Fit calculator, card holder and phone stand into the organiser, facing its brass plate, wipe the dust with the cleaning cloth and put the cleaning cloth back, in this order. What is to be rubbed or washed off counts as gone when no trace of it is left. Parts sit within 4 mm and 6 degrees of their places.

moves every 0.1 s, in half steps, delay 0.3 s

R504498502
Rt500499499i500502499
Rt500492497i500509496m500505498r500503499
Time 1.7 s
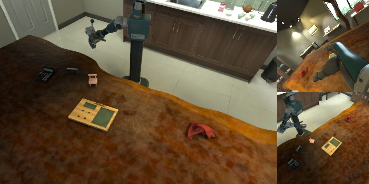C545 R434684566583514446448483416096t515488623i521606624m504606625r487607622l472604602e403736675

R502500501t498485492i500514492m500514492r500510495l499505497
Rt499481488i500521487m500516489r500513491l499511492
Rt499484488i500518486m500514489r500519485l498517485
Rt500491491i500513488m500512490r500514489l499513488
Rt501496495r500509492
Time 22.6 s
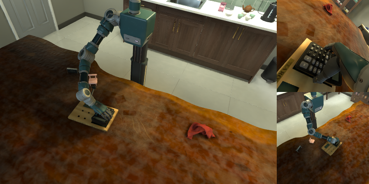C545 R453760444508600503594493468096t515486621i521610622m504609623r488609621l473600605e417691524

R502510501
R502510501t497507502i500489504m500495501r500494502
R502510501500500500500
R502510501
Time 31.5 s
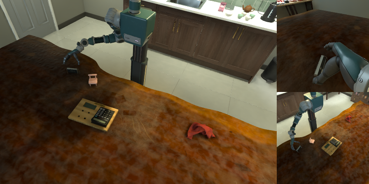C545 R366744572496580440400500506096t515481619i521613620m504614621r488615617l472612597e472699620

hold
hold
hold
R499516497
R500534496e490498502
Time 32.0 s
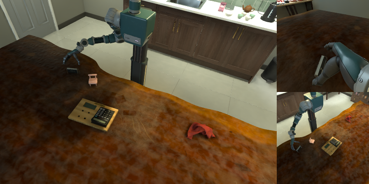C545 R366744571496580440400500506096t515480618i521614620m504614621r488615617l472612597e472700620

R500548496502500501500e484492513
R501552494e479488519
R500548491e476490516
R500542489499502502500e481496505
R500534489
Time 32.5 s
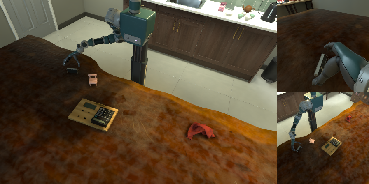C545 R365751571496580440400500506096t515480618i521614620m504614621r488615617l472612597e469698621

R503528488
R501516492
R502506496
hold
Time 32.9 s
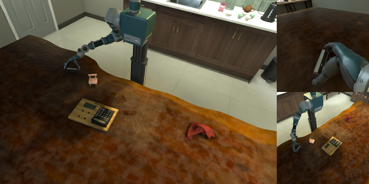C545 R365759569495580440400499507096t515480618i521614620m504614621r488615617l472612597e467699621

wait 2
Rt500502501i500498501m500498501r500497502l500498502
R503498499t500504501i500497501m500499500r500494504l500494505
Rt500502501i500497501m500499501r500498501l500498502
R501498498t500506504i500493504m500494504r500495503l500495504
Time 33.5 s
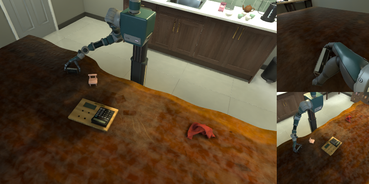C545 R365761569495580440400499507096t515480618i521614620m504614621r488615617l472612597e466699621

Rt500509505i500491505m500489504r500491502l501492505
Rt500511504i500489504m500488503r500488502l501489506
Rt500501500i500501499m500489501r500489500
Rm500495500r500495500l500498501
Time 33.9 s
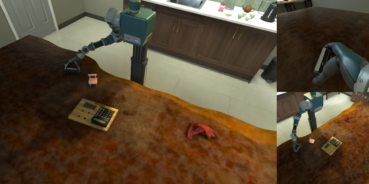C545 R365760569495580440400499507096t515485622i521609623m504610624r488609621l472606601e467699621

Rt500505502i500499500m500501500r500499500l500502499
Rt500514504i500494502m500501500
Rt500521505i500491504m500497501
Rm500494501r500496501
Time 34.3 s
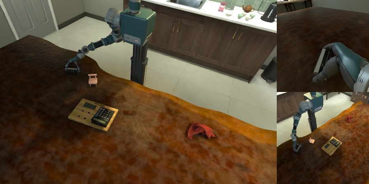C545 R365760569495580440400499507096t515485622i521608623m504599625r488599621l473598606e467699621

R501500498t499516504i500491503r500495501
Rt499515503i499489503
hold
Rt498517503i499491502
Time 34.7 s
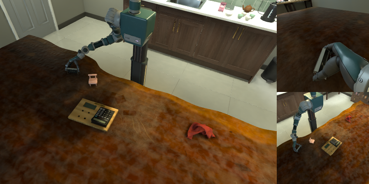C545 R365760569495580440400499507096t516488623i521607624m504601626r487601621l473600605e467699621

hold
R501488498
R501466498
R501436498
R503410499
R500396500
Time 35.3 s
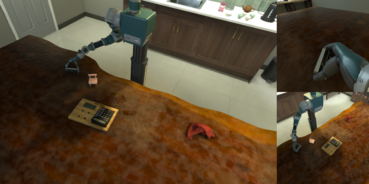C545 R365759569495580440400499507096t515490623i521604624m504601626r487601621l473600605e467698621

R498396499i500494502m500494500r501495501
R498412499
R501434498
R501460498
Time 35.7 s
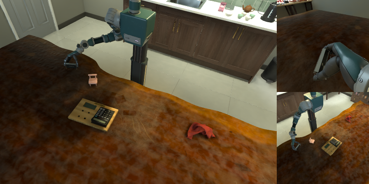C545 R365741569495580440400499507096t515491623i521604624m504601626r487601621l473600605e469695625

R501480498
hold
hold
R502500496
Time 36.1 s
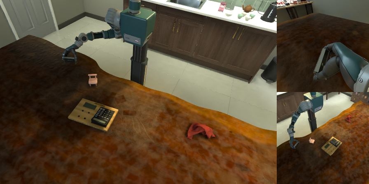C545 R365729569495580440400499507096t515491623i521605624m504601625r487601621l473600605e469693627

hold
B500506504
B500517511
B501530520
B501542528
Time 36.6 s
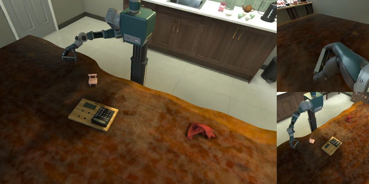C545 R365729568495580440400499507096t515491623i521605624m504601625r487601621l473600605e469693627

B500553535
B500561541
B499566544
B499569546
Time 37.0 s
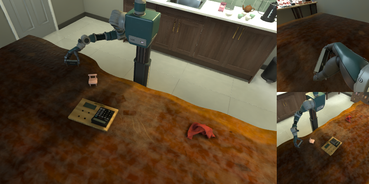C545 R376729554499580439400499501096t515491623i521605624m504601625r487601621l473600605e475693621

B499570547
B500569547
B499565544
Rt499513503m501494500 B499558539
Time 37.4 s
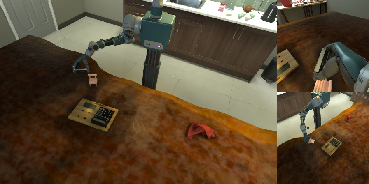C545 R406729523507580440401499487096t515491623i521605624m504601625r487601621l473600605e496693601

B500549533
B500539527
B500528519
B500515511
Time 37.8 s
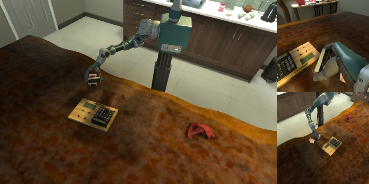C545 R431729503513580441403499476096t515490623i521605624m504601625r487601621l473600605e510693592

hold
hold
hold
hold
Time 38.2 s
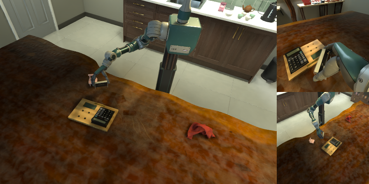C545 R443729495516580442404499472096t514489623i521604624m504601625r488601621l473600605e519693586

hold
hold
hold
hold
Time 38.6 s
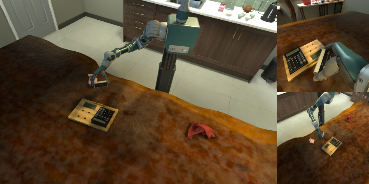C545 R442729495516580442404499472096t514489623i521604624m504601625r488601621l473600605e519693586

hold
R497508488500508500500
R489518476500516500500
R480530461502526501500
R471536451502532501500
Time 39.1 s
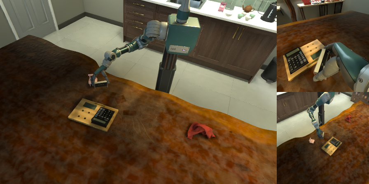C545 R442729495516580442404499472096t514489623i521604624m504601625r488601621l473600605e519694585

R467542444503536499500t501514503i499495502r500495501
R466544442503538499500
R466544442502540501500
R466544442502540501500
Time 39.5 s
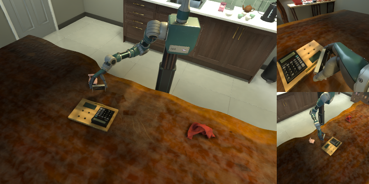C545 R437736488505580440400499491096t514489623i521604624m504601625r488601621l473600605e523707569

R464544441502538501500
R464540441502534501500
R469530450502524501500
R478520464502516501500t499514503i500492502m500496501
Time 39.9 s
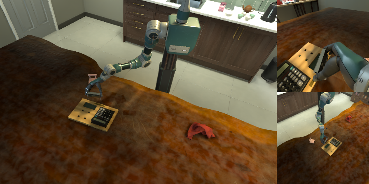C545 R429746477490580441402501518096t516489623i520606624m504600625r487600622l473600605e528717543

R487510484502508501500
hold
hold
hold
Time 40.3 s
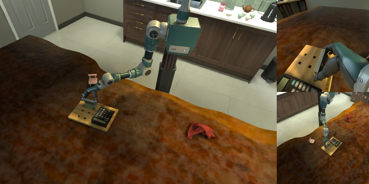C545 R423752468481581444406501533096t515489623i521605624m504600626r487600622l473600605e528718527

hold
hold
Rt498514503i500496501m500495500r501496501
R503498503
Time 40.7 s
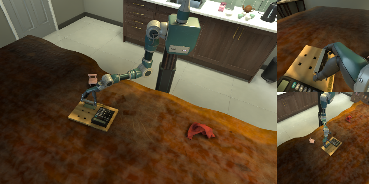C545 R423753468481581445406500533096t515489623i520604625m504601626r487600622l473600605e528718527

R502498505
hold
hold
R502496501
hold
